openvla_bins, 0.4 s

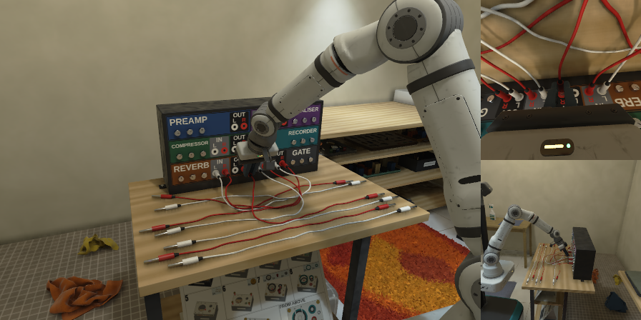R 27 35 941, -19 61 77, -94 13 -33, 11. Base. Camera 422, -1 -94 -35

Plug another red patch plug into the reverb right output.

125 125 135 128 128 128 0 128 128 128
